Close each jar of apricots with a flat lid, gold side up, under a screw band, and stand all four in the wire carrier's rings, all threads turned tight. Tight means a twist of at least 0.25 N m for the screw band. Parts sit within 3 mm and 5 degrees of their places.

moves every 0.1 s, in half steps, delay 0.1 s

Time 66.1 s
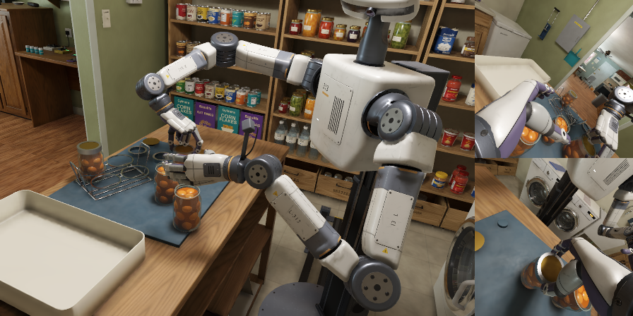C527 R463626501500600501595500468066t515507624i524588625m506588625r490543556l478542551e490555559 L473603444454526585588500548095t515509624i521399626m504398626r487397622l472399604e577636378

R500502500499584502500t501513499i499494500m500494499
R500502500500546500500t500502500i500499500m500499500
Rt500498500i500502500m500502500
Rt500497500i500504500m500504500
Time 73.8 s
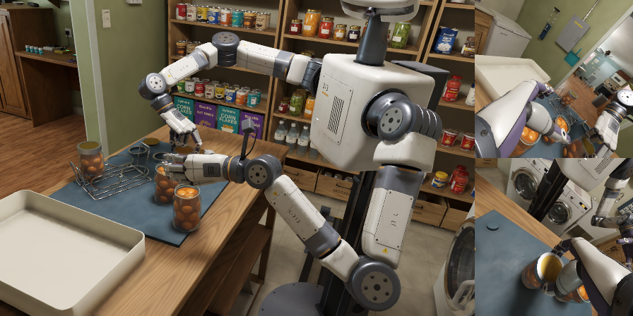C527 R463626502500600501594500465066t518507625i524587625m506587625r490543556l478542551e491554561 L473604445454526585588500548095t515509624i521399626m504398626r487397622l472399604e577636378

R503488497500420500500t500532495m500484497
R501490498500406500500
R500492500500402500500
R500494500500400500500e491486453
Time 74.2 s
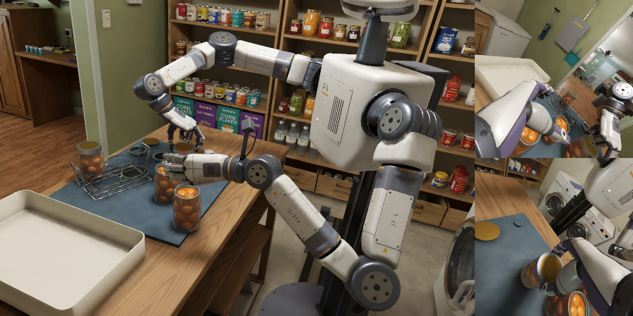C527 R464624501500600500599500514066t517507625i523587625m506587625r490543556l478542551e488554553 L473604444454526585588500548095t515509624i521399626m504398626r487397622l472399604e577636378

R502494501500402500500
R502494499502402501500t499532495i499486499
R502494501502402501500e501476484
R500494500500402500500
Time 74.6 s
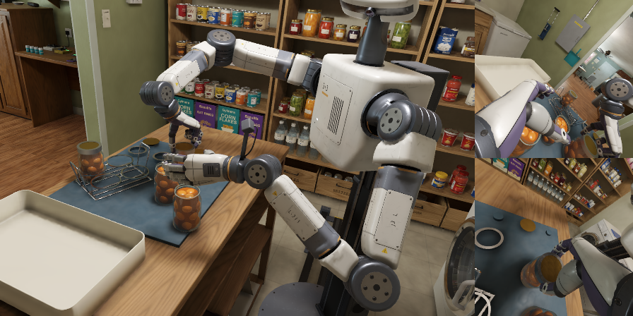C527 R464624501500600500566500575066t517507625i523587625m506587625r490543556l478542551e487551546 L473604445454526585588500548095t515509624i521399626m504398626r487397622l472399604e577636378

R500494500500402500500
R502496501500402500500e509472513
R502494501500410500500
R502492499500418500500
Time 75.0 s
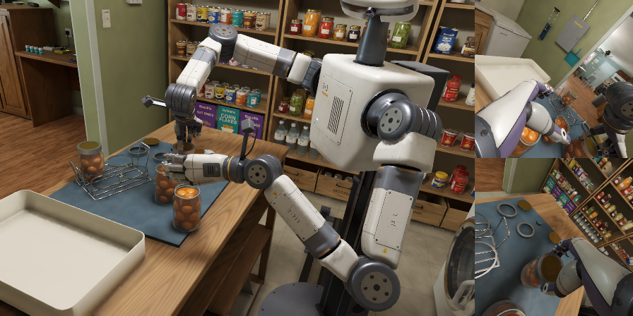C527 R463624501500600500501500600066t515507625i524587625m506587625r490543556l478542551e488546547 L473604444454526585588500548095t515509624i521399626m504398626r487397622l472399604e577636378

R500476500499440502500
R496452501499466502500 L500500500
R484430499500474500500t501531496 L486500510500502500500
R471418498500470500500e521458521 L465498525500506500500
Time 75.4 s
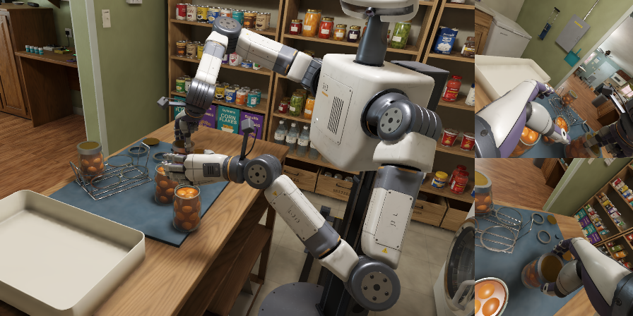C527 R463620502500600500457500590066t515507625i524587625m506587625r490543556l478542551e491541553 L473604445454526585588500548095t515509624i521399626m504398626r487397622l472399604e577636378

R454422499500464500500e522460523 L440498545500510500500
R441434501500460500500e518472522 L420498557500512500500
R431446500500460500500t501532495e514484521 L409498566500516500500
R425452498499460502500e511490518 L404496567500516500500
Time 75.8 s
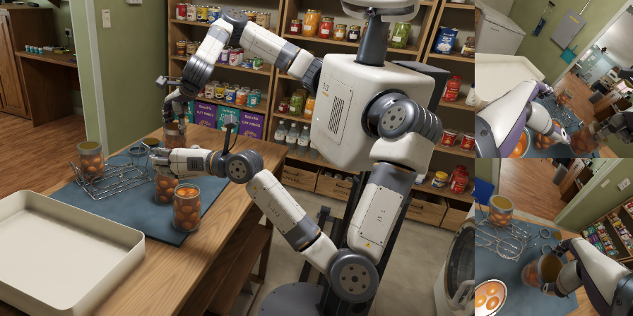C527 R454605501500600500436500577066t515507625i524587625m506587625r490543556l478542551e495534557 L462603453459526588591500542095t515509624i521399626m504398626r487397622l472399604e565634383

R423460498499460502500t501533494i499485499e506498514 L407496566500516500500
R421464497499460502500e503502511 L406496568499516502500
R423468499500460500500e502502507 L412498569499514502500
R425468500500462500500t501531495i498486499 L419502574500512500500
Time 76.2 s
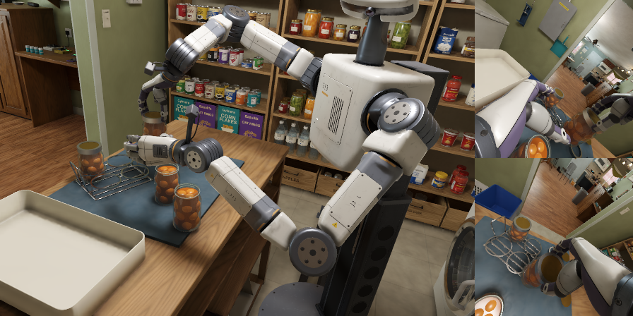C527 R438598501500600500417500555065t515507624i524587625m506587625r490543556l478542551e496533560 L442603467471526592595500530095t515509624i521399626m504398626r487397622l472399604e545625390

R435472499499468502500t501528497i498488500m500485498 L435506576500510500500
R452478498499474502500t501526497i498489500m500486498 L452510575500506500500
R473484498499484502500t501525497m500487498 L467516576e465480560
L476518578500500500500
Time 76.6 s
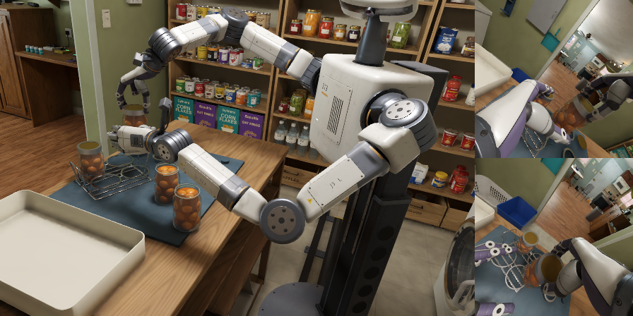C527 R424593501501600501406500534066t515507624i524587625m506588625r490543556l478542551e496534560 L428604483478526594597500523095t515509624i521399626m504398626r487397622l472399604e531617402

L485518571e481486555
Rt501527497i499488500m501486498 L490516562e483482543
L493510538e489486524
hold
